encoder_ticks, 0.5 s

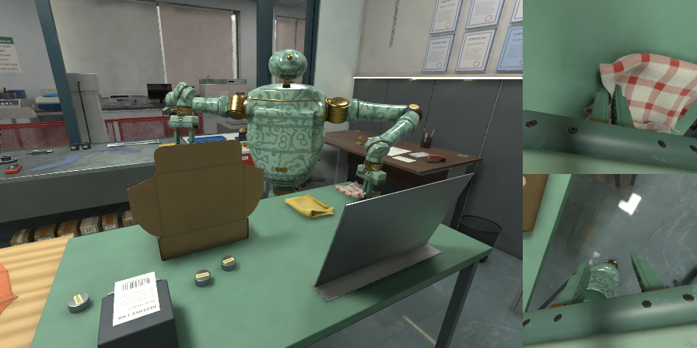R joints 130 86 -107 128 -123 112 -163, 389 -382 210, 21 0 -98, -20 -98 -5, 60. L joints 78 92 -96 133 100 -84 14, 290 377 15, -5 -5 -100, -79 -61 7, 6. Torso joints 308. Base. Camera 1371 140 475, -92 -18 -34, -20 98 1
3527,3029,835,3503,645,3318,191,60,2933,3093,956,3558,3190,1094,2209,6,308,0,0,2048

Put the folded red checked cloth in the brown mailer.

3527,3029,835,3503,645,3318,191,60,3001,3129,1114,3574,3585,831,2355,6,308,0,0,2048
